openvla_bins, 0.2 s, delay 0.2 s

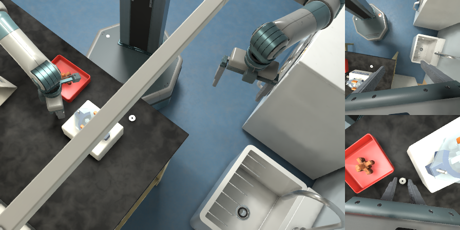R -413 -19 1312, -13 38 92, 27 90 -34, 38. L 198 -79 1094, -13 38 91, 94 33 0, 128. Camera 1282, 13 -38 -92

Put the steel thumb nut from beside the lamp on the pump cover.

127 128 129 128 128 128 76 128 128 128 128 128 128 255
